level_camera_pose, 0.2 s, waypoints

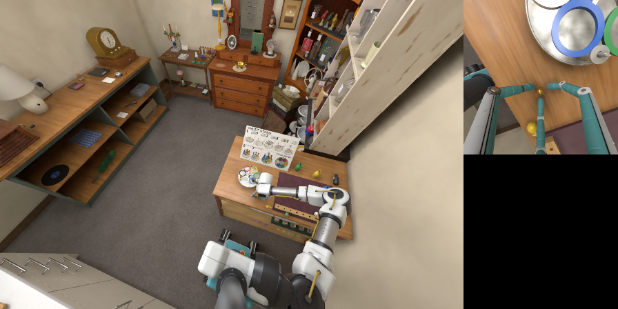R 203 1158 381, 0 100 -1, 95 0 31, 31, tips 0 -22 200, 19 11 200, -19 11 200. Base. Camera 1971, 0 84 55, 100 0 0
R551790345500600499595500531031t500500500i500500500m500500500 B500500500

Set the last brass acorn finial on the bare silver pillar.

R551790345500600499595500531020t500505500i495497500m506497500
